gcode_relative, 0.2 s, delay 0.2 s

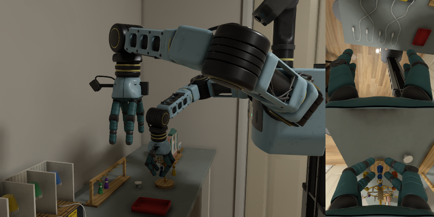R 441 -208 889, -2 -21 -98, 99 -14 1, 19, tips 19 -18 131, 19 18 131, -19 18 131, -19 -18 130. L 453 254 1131, 0 0 -100, 0 -100 0, 112, tips 19 66 131, 19 -66 131, -19 -66 131, -19 66 131. Base. Camera 267 1004 1290, 14 -98 -13, -99 -14 1

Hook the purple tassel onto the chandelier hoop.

T1 G91 G1 X5.3 Y17.2 Z2.3 A0.0 B0.1 C3.0 S19.5
